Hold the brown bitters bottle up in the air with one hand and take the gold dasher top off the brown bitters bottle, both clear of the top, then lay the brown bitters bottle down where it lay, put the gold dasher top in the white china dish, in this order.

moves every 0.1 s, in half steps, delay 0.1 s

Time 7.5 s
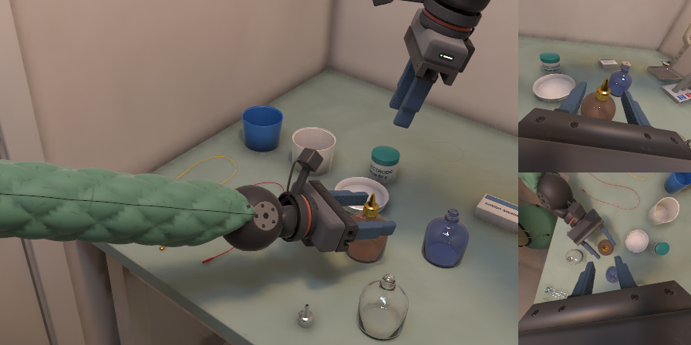C536 R549603425474597501507501600036e606521307 L548642425588526539541500409057e391583353

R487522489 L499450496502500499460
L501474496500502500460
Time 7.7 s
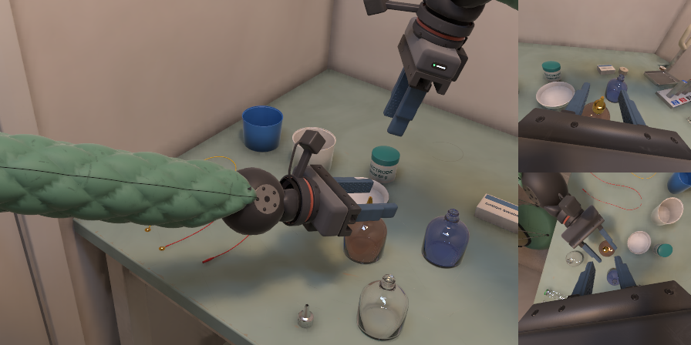C536 R547605424474597501507501600036e606521307 L548635425588526539541500409052e391575354

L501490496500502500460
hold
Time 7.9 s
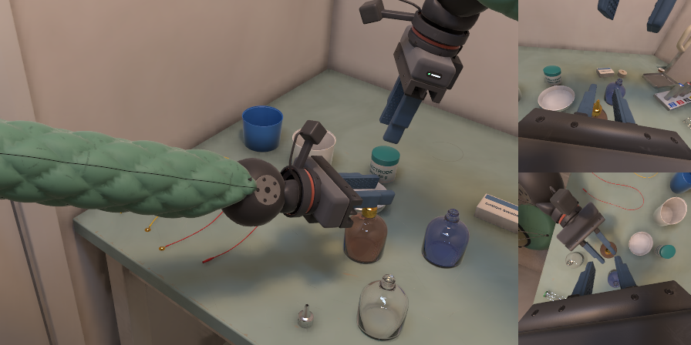C536 R546607424474597501507501600036e606522308 L548632425588526539540500408019e391573354

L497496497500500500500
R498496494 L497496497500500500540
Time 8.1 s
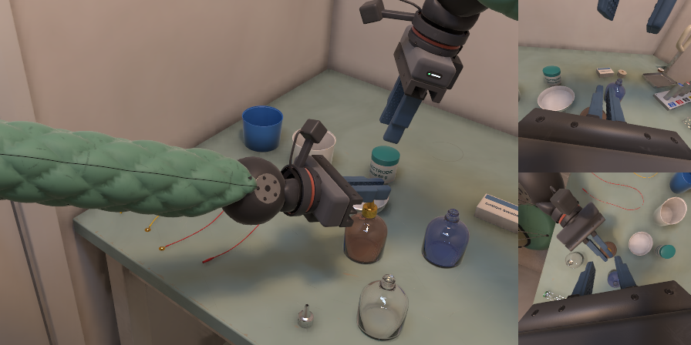C536 R546607424474597501507501600036e606522308 L548632425588526539540500408000e391573354

L499494496500500500540
L501494496500500500540
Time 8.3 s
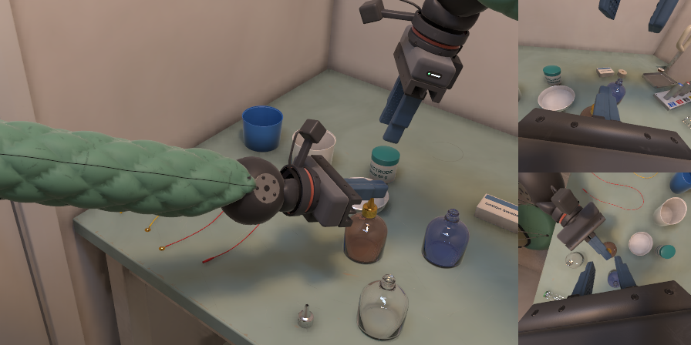C536 R546607424474597501507501600036e606522308 L548632425588526539540500408000e391573354

L499496496500500500540
L498496494500500500540
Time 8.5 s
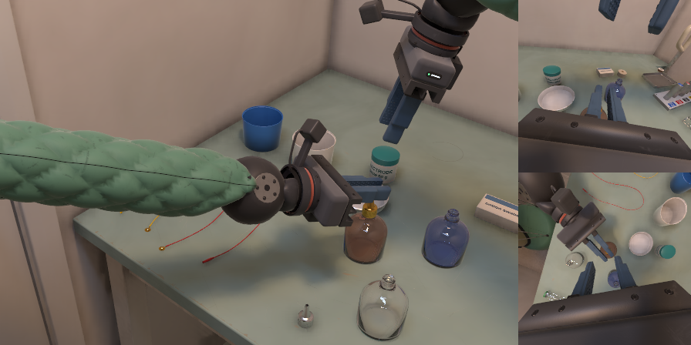C536 R546607424474597501507500600036e606522308 L548632425588527539540500408023e391573354

L498494494502500499540
L499494496502500499528
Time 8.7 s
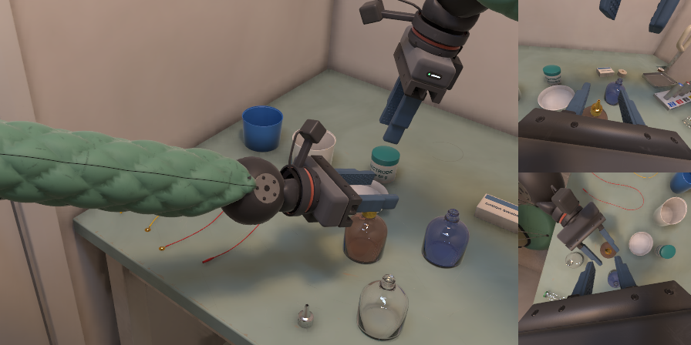C536 R546607424474597501507501600036e606522308 L548633425588527538540500408062e391573354

hold
hold
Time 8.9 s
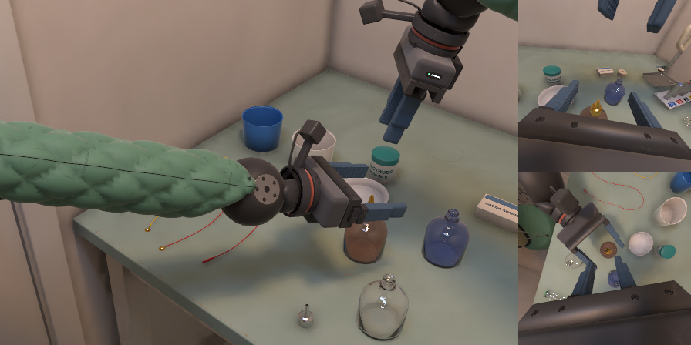C536 R546607424474597501507501600036e606522308 L548632425588526539540500408090e391573354

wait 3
L500494494
hold
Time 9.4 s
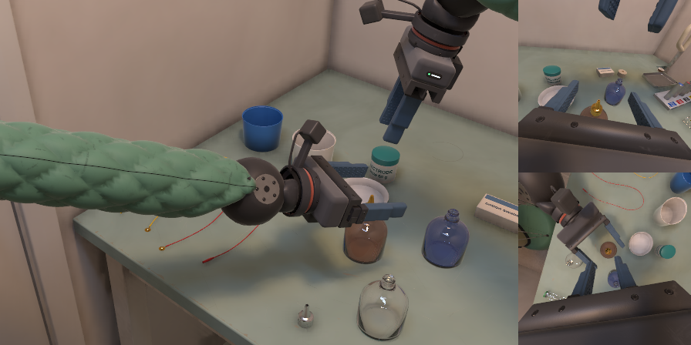C536 R546607424474597501507501600036e606522308 L548632425588526539540500408090e391573354

hold
L499496496
L498514501
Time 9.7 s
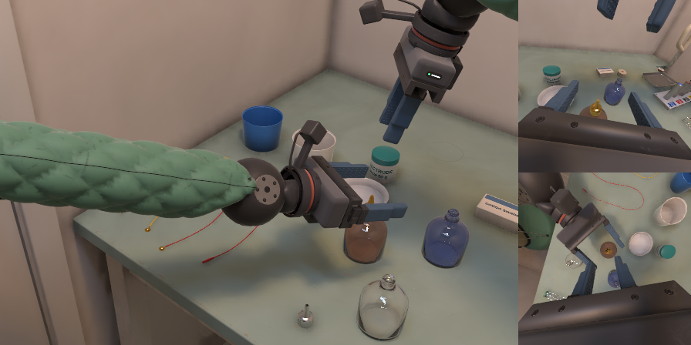C536 R546607424474597501507501600036e606522308 L548632424588526539540500408090e391573354

L497536503
L495558504
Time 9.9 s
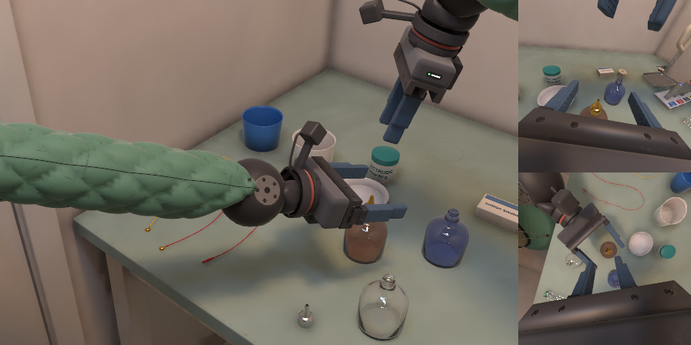C536 R546607423474597501507500600036e606522308 L548634425588526539540500408090e391575354

L497570503
L498572501
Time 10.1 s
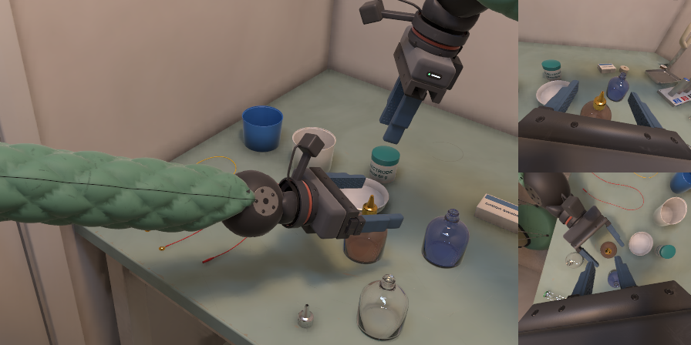C536 R546607424474597501507500600036e606522308 L548640426588526539540500408090e390583353

L499564496
L496546495
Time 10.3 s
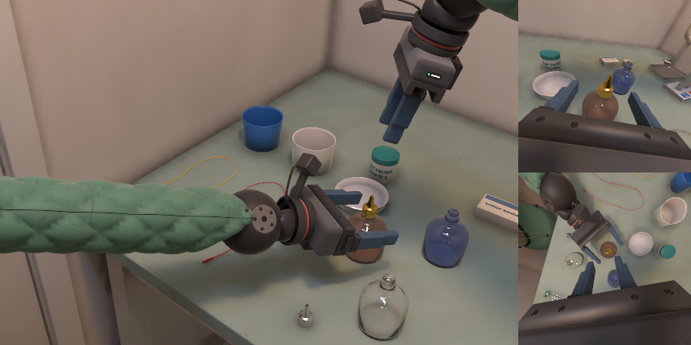C536 R546607424474597501507501600036e606522308 L548649426588526538540500408090e391594351

L498528494
L499508496
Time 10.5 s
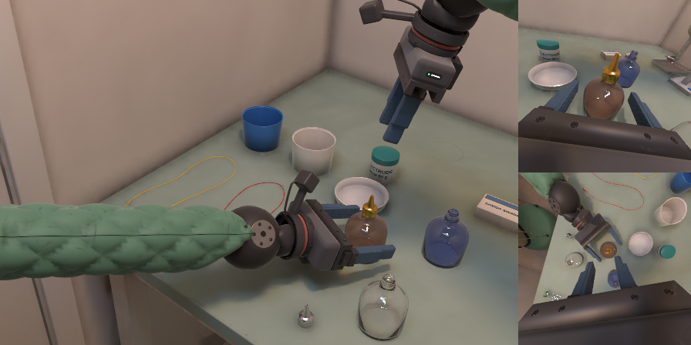C536 R546607424474597501507501600036e606522308 L548655426588526538540500408090e391602349

hold
hold
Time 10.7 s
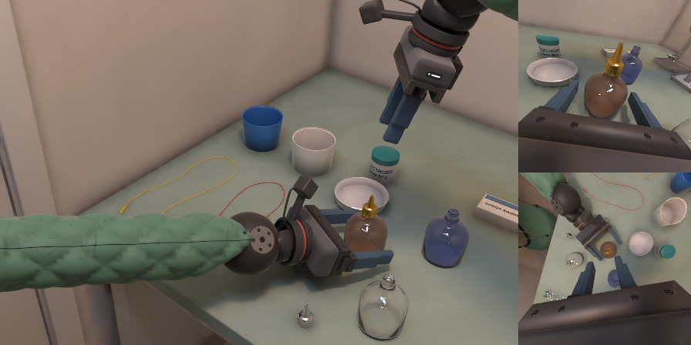C536 R546607423474597501507500600036e606522308 L548657426588526539540500408090e391605348

L499492496500498500460
L499492496499498498460
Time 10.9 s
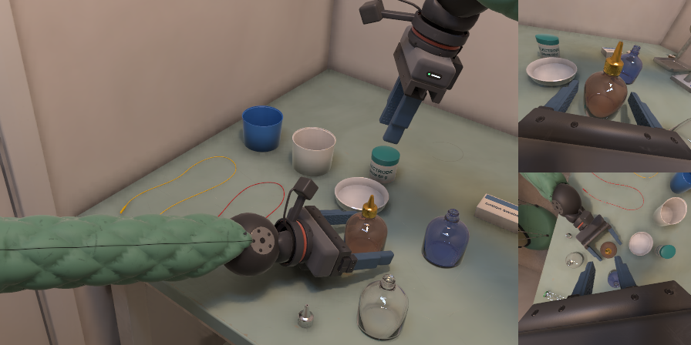C536 R546607424474597501507501600036e606522308 L548657426588526539540500408090e391605348

L501492496501500498460
L499496496500500500460
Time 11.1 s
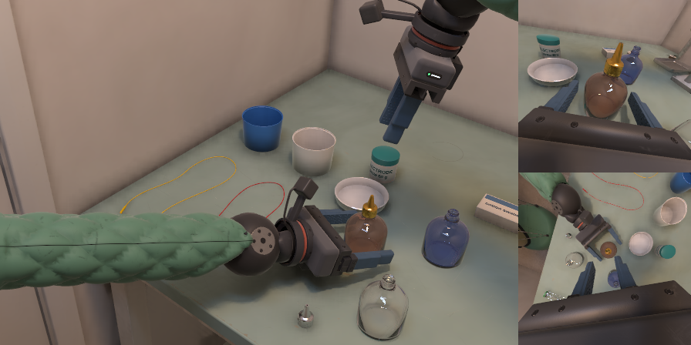C536 R546607424474597501507501600036e606522308 L548657426588526539541500409088e391604348

L499492496500500500460
L499492496500500500490
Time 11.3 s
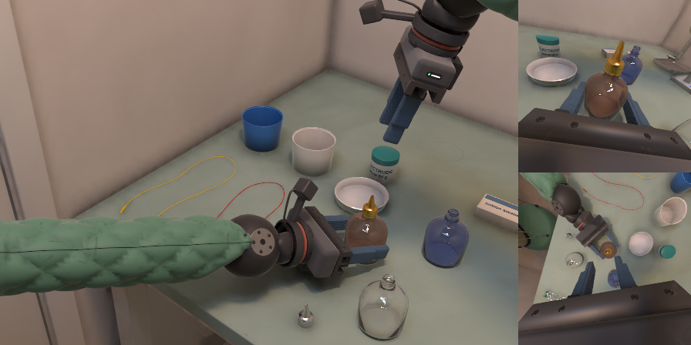C536 R546607423474597501507501600036e606522308 L548657426588526539541500409062e391605348

L498492494500500500490
L499492496502500499490
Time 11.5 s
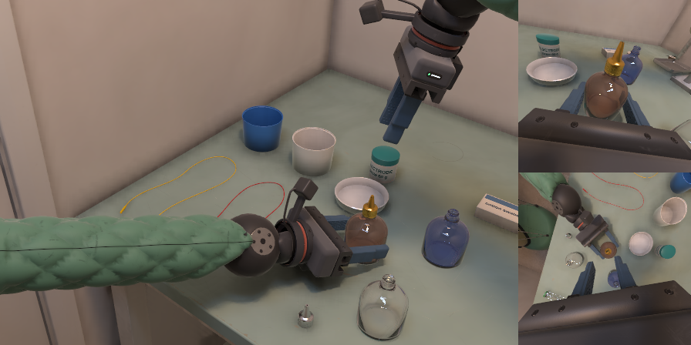C536 R546607424474597501507501600036e606522308 L548657426588526539541499409062e391605348

hold
L498492494500500500500
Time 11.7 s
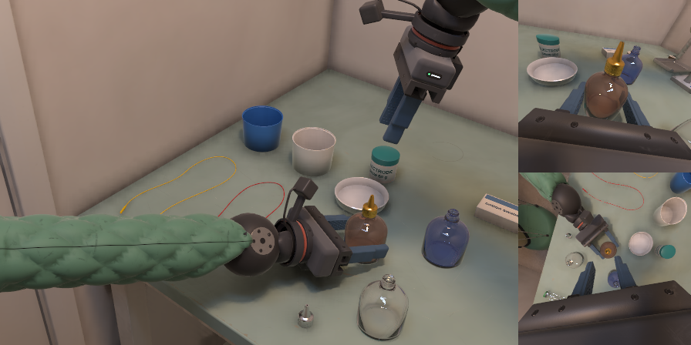C536 R546607424474597501507501600036e606522308 L548657426588526539540500409062e391605348

L498492494
hold
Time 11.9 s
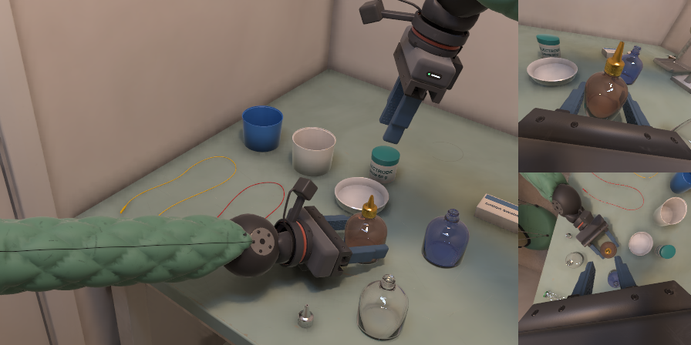C536 R546607424474597501507501600036e606522308 L548657426588526539541500409062e391605348

hold
R499496496 L501474496
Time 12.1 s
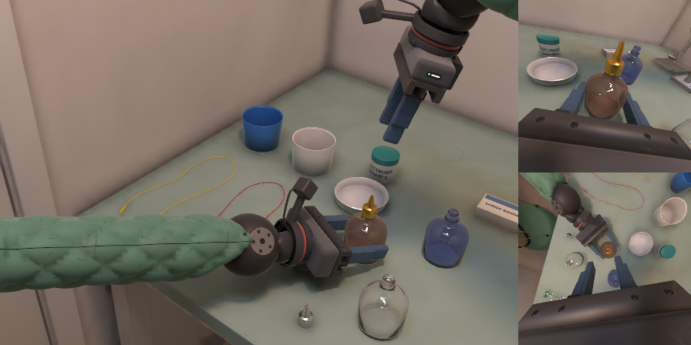C536 R546607424474597501507501600036e606522308 L548657426588526539540500409062e391605348

L501454496
L499436496
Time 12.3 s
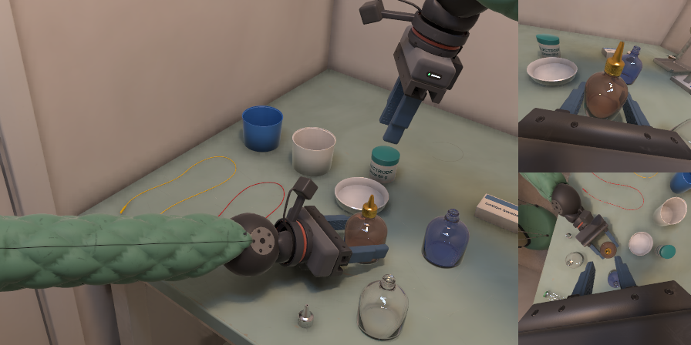C536 R546607424474597501507501600036e606522308 L548656426588526539540500409062e391603348

R498496494 L498424494
R496498495 L500418492
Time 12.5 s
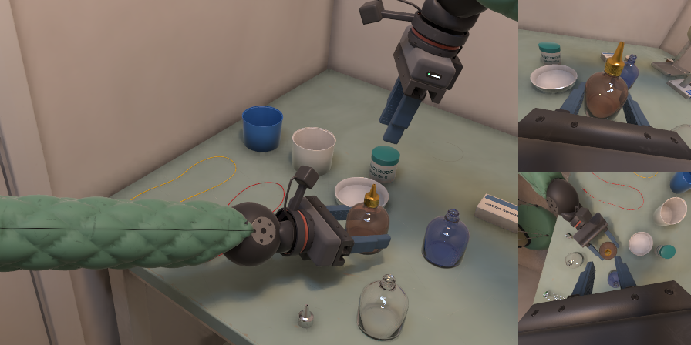C536 R546607424474597501507501600036e606522308 L548650426588526539541500409062e391595351

L503422489
L501434489
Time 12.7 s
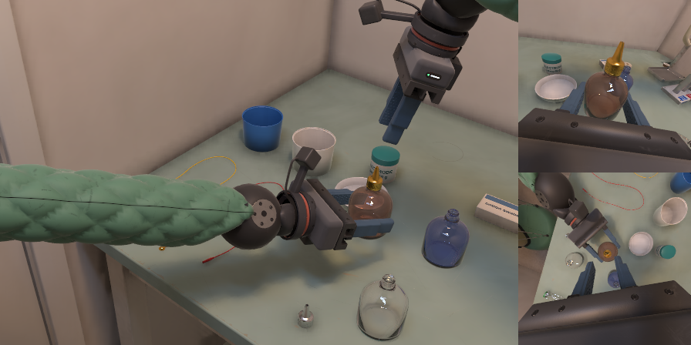C536 R546608424474597501507501600036e606522308 L548642426588526539541500409062e390585353

L501446489
R499496496 L500468494
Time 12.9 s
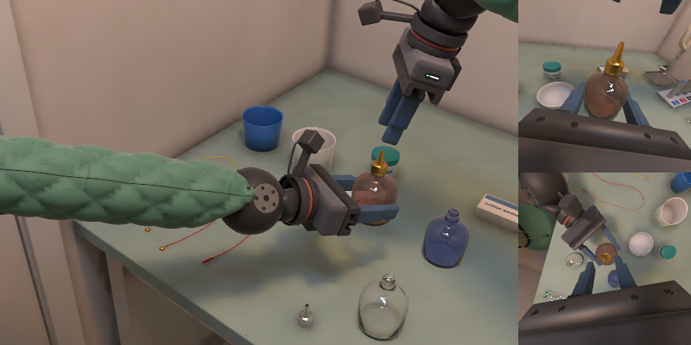C536 R546608424474597501507501600036e606522308 L548635425588526539541500409062e391576354

hold
L499494496
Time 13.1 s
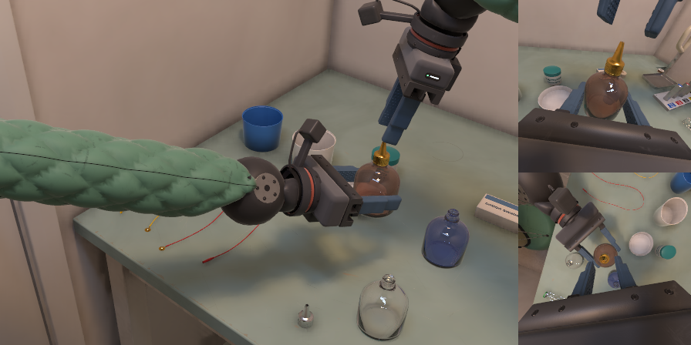C536 R546608424474597501507501600036e606522308 L548632425588526539541500409062e391572354

R499496496
R499500496
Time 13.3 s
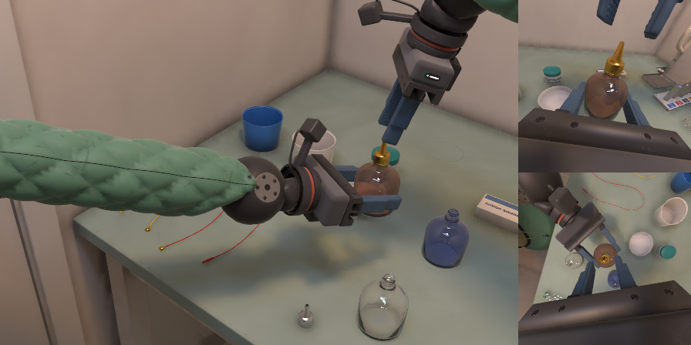C536 R546608424474597501507501600036e606522308 L548632425588526539540500409062e391572354

R498522494
R498546494
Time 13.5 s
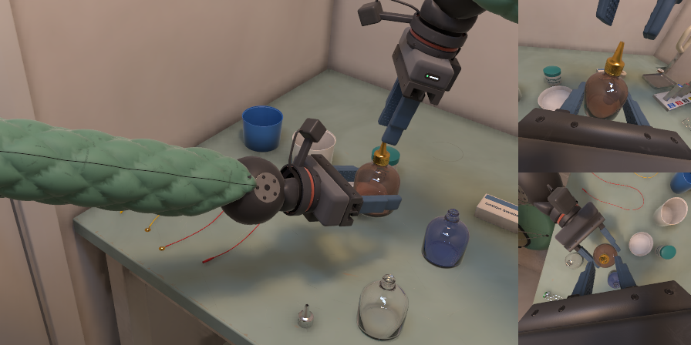C536 R546608424474597501507501600036e606522308 L548632425588526539540500409062e391572354

R501552496
R501536496502502499500
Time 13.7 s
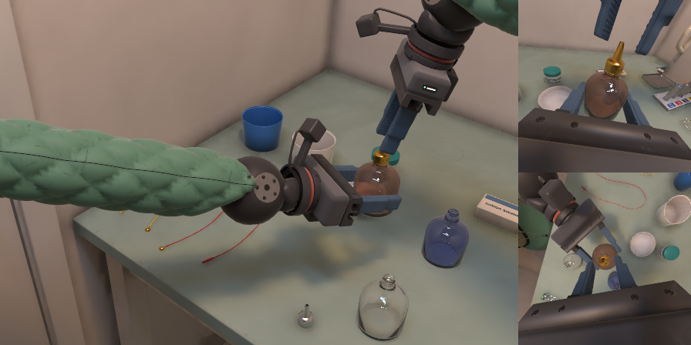C536 R546613423474597501507501600036e606524309 L548632424588526539541500409062e391572354

R498518494
R498502494
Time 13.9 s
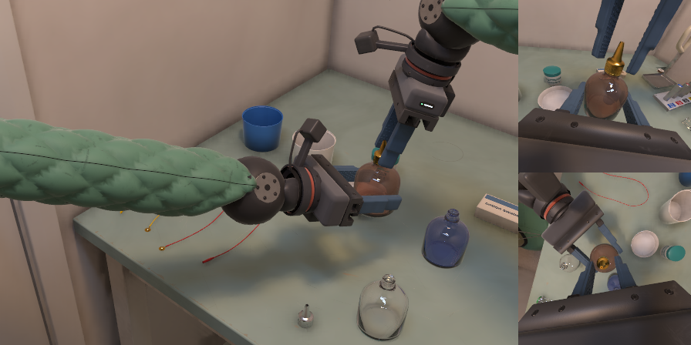C536 R546618424474597502507500600036e606526310 L548632425588526539540500409062e391572354

hold
R499494496500500500464
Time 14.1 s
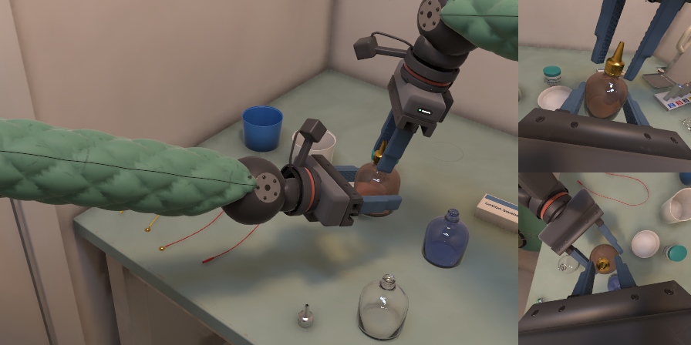C536 R546619423474597502508500600036e606526310 L548632425588526539541500409062e391572354

hold
hold
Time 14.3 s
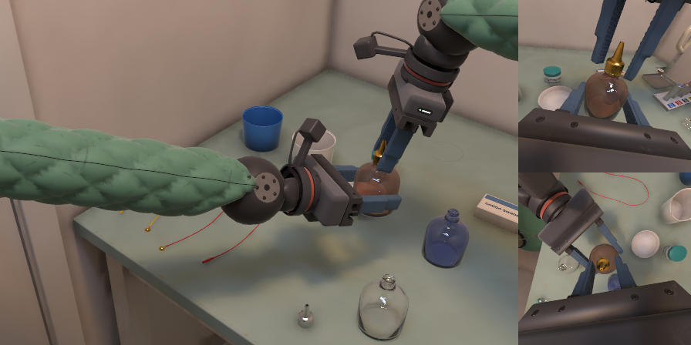C536 R546619423474597502508500600036e606526310 L548632424588526539541500409062e391572354

hold
hold
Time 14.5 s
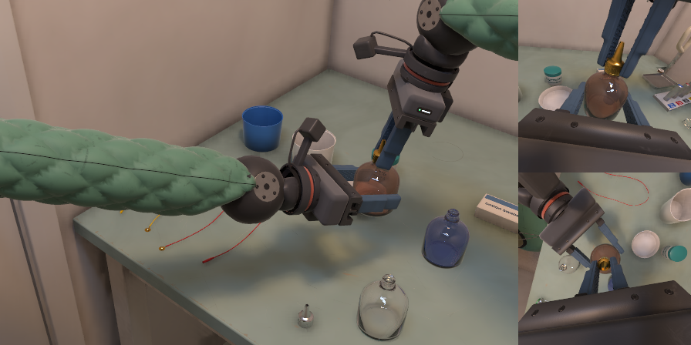C536 R546619423474597502508500600020e606526310 L548632425588526539541499409062e391572354

hold
R501494496502480499500
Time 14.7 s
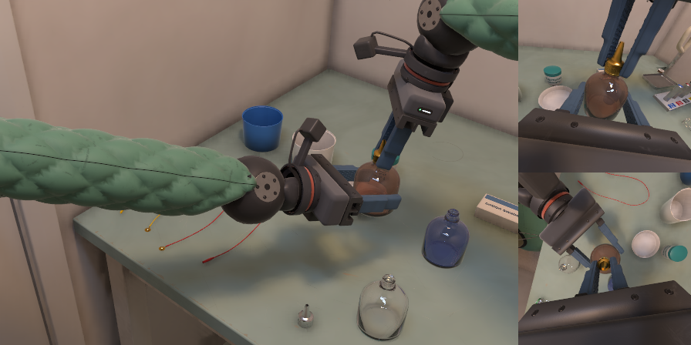C536 R546619423474597502508500600020e606526310 L548632425588526539541499409062e391572354

R500494494502456499500
R500494494502428499500
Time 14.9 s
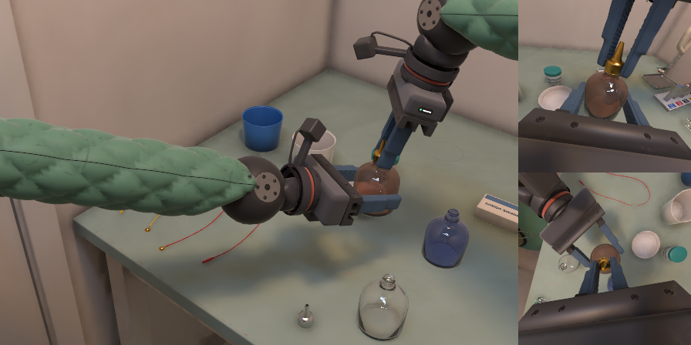C536 R546619423474597500503500600020e606527310 L548632425588526540542499409062e391571354

R500496494500408500500
R499496496500396500500
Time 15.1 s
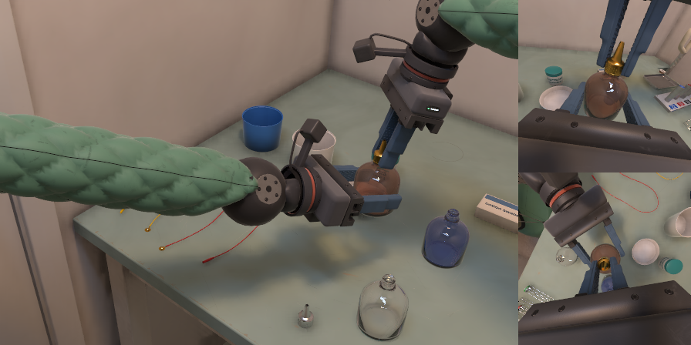C536 R546619423475597495480500598020e606529312 L548632425588526541542500409062e392570354

R498494494499394498500
R498494494499396498500
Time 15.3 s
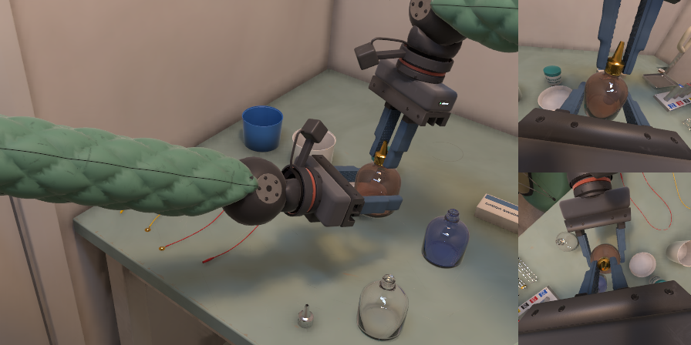C536 R546619423478596486446500584020e604529317 L549632425588526539541500409062e391571354

R500494494500398500500
R502496493500400500500
